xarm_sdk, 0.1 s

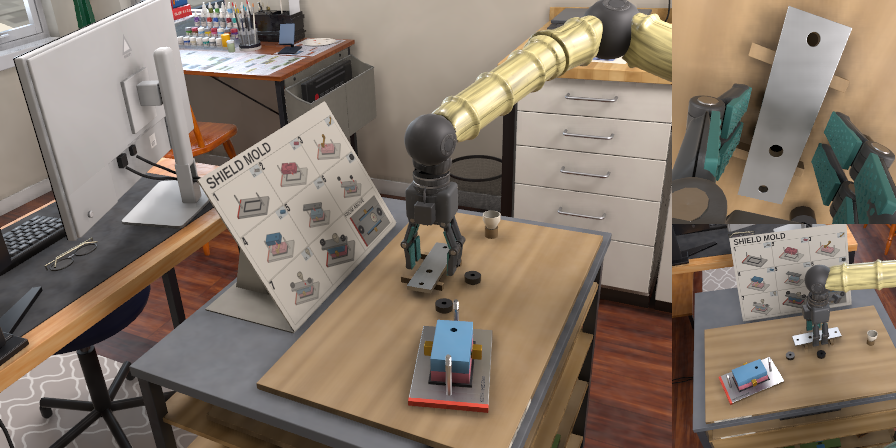R 714 110 45, 0 0 -100, -99 -17 0, 65. Camera 176 1083 698, 55 -70 -46, -81 -58 -9
arm.set_servo_cartesian([713.9, 110.2, 45.2, 179.9, 0.3, -80.1])
arm.set_gripper_position(490)

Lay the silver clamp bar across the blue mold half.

arm.set_servo_cartesian([714.0, 110.0, 43.8, 180.0, 0.2, -80.1])
